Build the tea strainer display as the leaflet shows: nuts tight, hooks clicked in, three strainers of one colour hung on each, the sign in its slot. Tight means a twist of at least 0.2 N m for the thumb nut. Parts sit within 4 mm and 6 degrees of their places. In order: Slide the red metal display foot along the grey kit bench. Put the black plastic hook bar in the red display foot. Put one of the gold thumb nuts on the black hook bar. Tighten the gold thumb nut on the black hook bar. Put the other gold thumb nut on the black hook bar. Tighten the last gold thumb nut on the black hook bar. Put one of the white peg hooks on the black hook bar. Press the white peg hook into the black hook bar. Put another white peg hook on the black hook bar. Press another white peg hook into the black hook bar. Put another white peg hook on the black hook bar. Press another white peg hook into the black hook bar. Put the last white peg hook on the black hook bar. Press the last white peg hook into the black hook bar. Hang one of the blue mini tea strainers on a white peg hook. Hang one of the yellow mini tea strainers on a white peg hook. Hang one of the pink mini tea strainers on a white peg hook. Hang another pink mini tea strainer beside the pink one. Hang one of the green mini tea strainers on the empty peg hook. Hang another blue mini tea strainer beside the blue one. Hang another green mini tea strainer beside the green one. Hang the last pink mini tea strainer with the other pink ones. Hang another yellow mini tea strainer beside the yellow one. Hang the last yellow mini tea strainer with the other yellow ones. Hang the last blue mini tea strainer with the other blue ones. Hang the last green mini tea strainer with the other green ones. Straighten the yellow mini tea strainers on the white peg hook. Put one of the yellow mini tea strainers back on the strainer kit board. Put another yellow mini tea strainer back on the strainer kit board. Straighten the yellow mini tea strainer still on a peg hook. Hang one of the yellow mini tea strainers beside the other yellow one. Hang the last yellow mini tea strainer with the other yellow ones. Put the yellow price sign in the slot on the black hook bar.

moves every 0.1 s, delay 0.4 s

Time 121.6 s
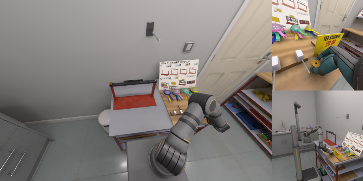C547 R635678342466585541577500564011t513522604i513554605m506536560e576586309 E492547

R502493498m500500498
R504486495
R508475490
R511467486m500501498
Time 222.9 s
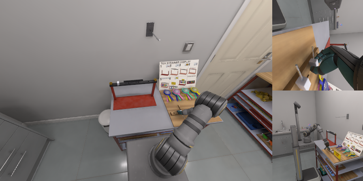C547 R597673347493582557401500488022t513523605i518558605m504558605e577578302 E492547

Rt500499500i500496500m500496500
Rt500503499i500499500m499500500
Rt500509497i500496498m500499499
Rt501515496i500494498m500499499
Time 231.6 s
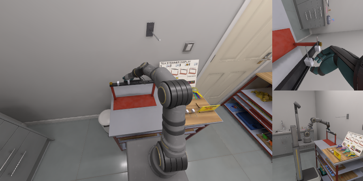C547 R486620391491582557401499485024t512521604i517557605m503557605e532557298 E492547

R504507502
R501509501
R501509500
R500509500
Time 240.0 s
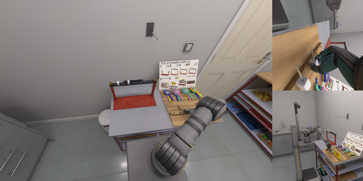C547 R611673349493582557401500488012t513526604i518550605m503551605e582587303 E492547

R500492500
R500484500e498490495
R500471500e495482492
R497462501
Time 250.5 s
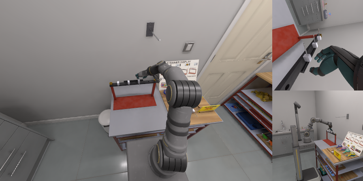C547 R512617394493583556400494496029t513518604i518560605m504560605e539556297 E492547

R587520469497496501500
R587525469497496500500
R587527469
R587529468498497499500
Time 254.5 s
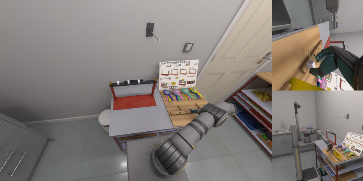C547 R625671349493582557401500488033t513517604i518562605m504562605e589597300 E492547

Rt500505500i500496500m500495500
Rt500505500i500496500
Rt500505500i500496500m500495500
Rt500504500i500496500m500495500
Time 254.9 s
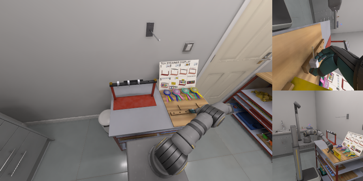C547 R624674351493582557401500488033t513517604i518562605m504562605e589600301 E492547

Rt500504500i500496500m500495500
Rt500504500i500496500m500495500
Rt500504500i500496500m500495500
Rt500499500i500496500m500495500
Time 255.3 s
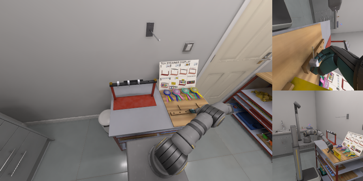C547 R624674351493582557401500488023t513522604i518558605m504557605e589600301 E492547

Ri500496500m499500500
Ri500495500
Ri500495500m500501499
Rt500504499i500499499m500497499
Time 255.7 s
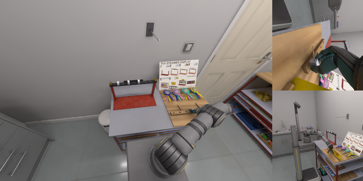C547 R624674351493582557401500488015t513525605i518554605m504552606e589600301 E492547

Rt501509498i499496498m500495499
Rt501514496i499493497m500494498
Rt501514496i499492497
hold
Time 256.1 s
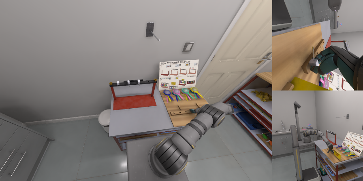C547 R624674351493582557401500488015t513523605i518550606m503551605e589599301 E492547

hold
R500492501
R500484501
R500472501
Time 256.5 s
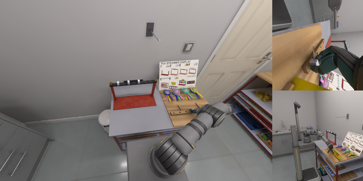C547 R624674351493582557401500488011t513525604i517550605m503549605e589600301 E492547

R498463501500499501500
R490453506
R479446512500498502500
R462444521500498502500e475454501
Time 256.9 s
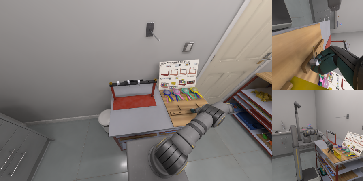C547 R624672351493582557401500488011t513525604i517550605m503549605e589599301 E492547

R449445528501497503500
R439449533501497503500
R433452534501497503500
R430455535502498503500
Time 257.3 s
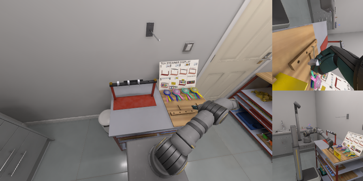C547 R622659352492582557401499487011t513525604i517550605m503549605e586590301 E492547

R429457534
R428458534503499502500t499513496m501495498
R428459533504499501500
R427461532505500501500
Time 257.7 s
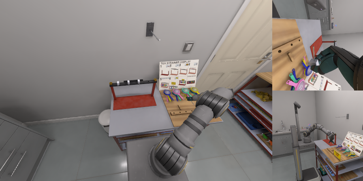C547 R605642361488581557401497485011t513525604i517550605m503549605e575575301 E492547

R425462532505500500500
R424464531505501500500
R423465531505501500500
R423468530506501500500
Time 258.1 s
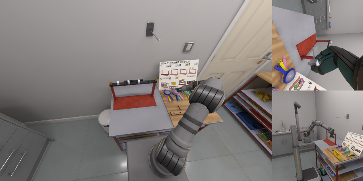C547 R583629372487579560401496484011t512526604i517549605m504549605e563564300 E492547

R423471530506501500500
R425480529507501499500
R432492526506502499500
R451510518505501499500
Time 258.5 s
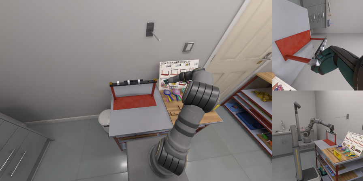C547 R559617382487576564401497484011t512526604i517549605m504549605e552557296 E492547

R471525511503501500500
R489531505
R496530501
R499520500t502513496i500493498m500494497
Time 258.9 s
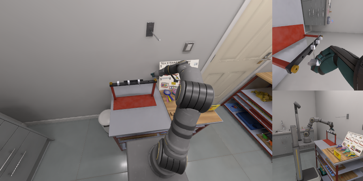C547 R536610392489572569401499485011t512526604i517549605m504549605e544555294 E492547

hold
hold
hold
R501500500
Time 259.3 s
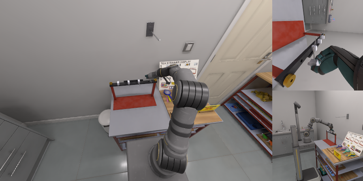C547 R528618395489570571401499486011t512526604i517549605m504549605e543556296 E492547

hold
hold
hold
hold
R501500500
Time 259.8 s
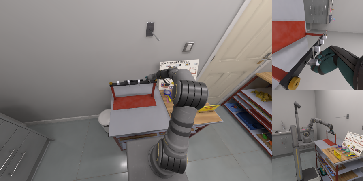C547 R528621394489570571401499486011t513525604i518549605m504549605e543556297 E492547

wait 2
R501501500500499499500
R501502501500496496500
R501503501500495495500
R500504501
R500505500
R500506500
R500506500
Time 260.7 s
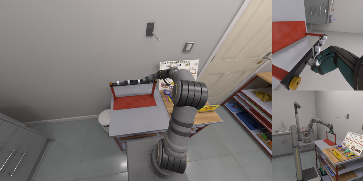C547 R529621394489570571401500485011t513525604i518549605m504549605e544556297 E492547

R500505500
R501503499
R501502498
R501501497
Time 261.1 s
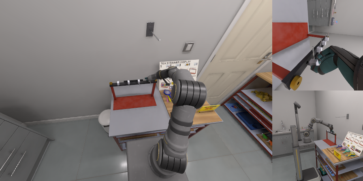C547 R529622394489570570402504481011t513525604i518549605m504549605e543557298 E492547

R501501497
R501501499498500499500
R501501502493500499500
R500501505488500498500
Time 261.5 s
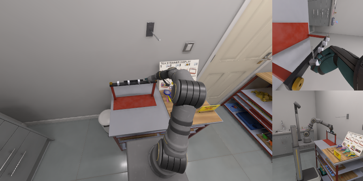C547 R529624394489570570402504481011t513526604i518550605m504549605e544557298 E492547

R500502507484500498500
R500503507484500498500
R500503505488500498500
R500502503
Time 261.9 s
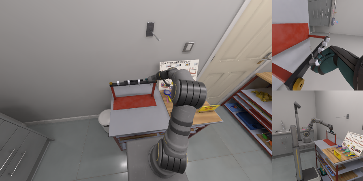C547 R529624394490571569402504481011t513526604i518550605m504549605e543557298 E492547

R501502502
R501501501499500500500t500513496
hold
hold
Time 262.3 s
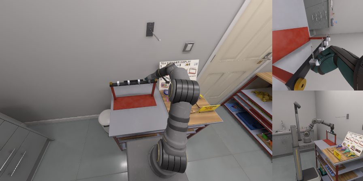C547 R529625395491582557402503481011t513526604i518550605m504549605e543561303 E492547

hold
R501499500500502500500
R501499500500503500500
R501499500500504500500
R501500500500503500500t500510497i500495498m500496498
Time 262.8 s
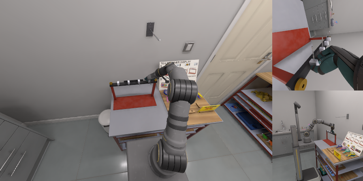C547 R529626396491583555402503480011t513526604i518550605m504549605e543561305 E492547

Rt500503499i500498499m500498499
Rt500499500i500501500m500501500
Rt500498500i500501500m500501500
Rt500498500i500502500m500502500
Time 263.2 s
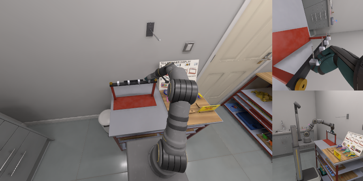C547 R529626396493583555401502483011t513526604i518550605m504549605e543561304 E492547

Rt500497500i500502500m500502500
Rt500496500i500504500m500504500
Rt500498500
Ri500503500m500503500
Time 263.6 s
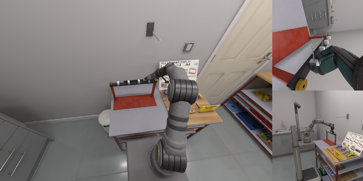C547 R529626396493583555401503484015t513524604i518552605m503551605e542561304 E492547

Ri500502500m500503500
R500498500i500502500
R500491500
R500484500
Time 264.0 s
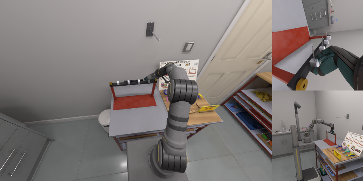C547 R529626396494583555401503484022t513521604i518555605m503555605e542561304 E492547

R500480500
R501481501
R503487502
R507492505
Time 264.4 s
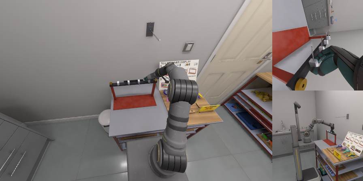C547 R529625395493583555401503484024t513521604i518557605m503557605e542561303 E492547

R511497507
R512500508e508506506
R510503506
R506506503
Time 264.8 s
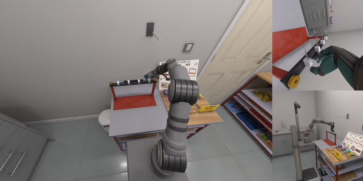C547 R529619396494583555401503484024t513521604i518558605m503557605e542560302 E492547

R503508501
R500509500
R500509500
R500511500
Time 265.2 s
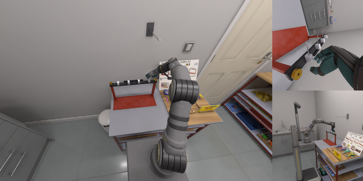C547 R532619398493583555401503484024t513521604i518558605m503557605e544561304 E492547

R501511501
R501511501
hold
Ri502503501
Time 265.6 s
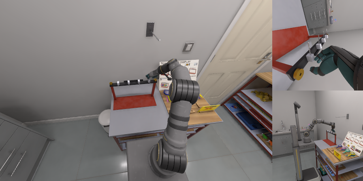C547 R532619398493583555401502485023t513521604i517556605m503557605e544560305 E492547

R502505502
R502501502i502504502
R502498502
R501496502i503503501
R500496501i503502501
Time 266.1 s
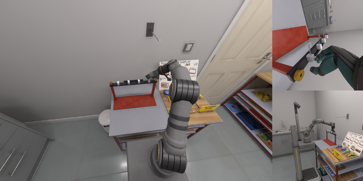C547 R532619398493583556401501485023t513521604i516556604m503557605e544560305 E492547

hold
hold
Ri499499499
Ri498498499
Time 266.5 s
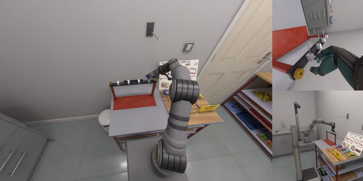C547 R533620398493583555401502484024t513521604i518559606m503557605e544562305 E492547

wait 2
R500493498t500497500i500503500m500504500
R501486496t500495500i500504500m500505500
R501481495
R501481495
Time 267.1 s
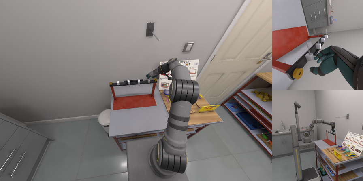C547 R533620398493583555401503484024t513521604i518558605m503557605e544562305 E492547

R501487496t500499500
hold
R501497499
hold
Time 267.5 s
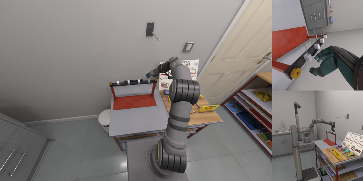C547 R533617397494583555401503484032t513517604i518561605m503561605e544561303 E492547

hold
B500497500
B500487499
B499472499
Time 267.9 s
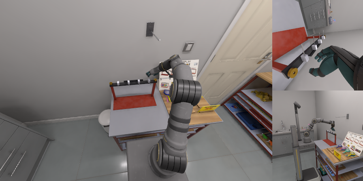C547 R533613396493583555401503484033t513516604i518562605m503562605e544560302 E492547

B499457498
B499445498
B499438498
B499436498
B499437497
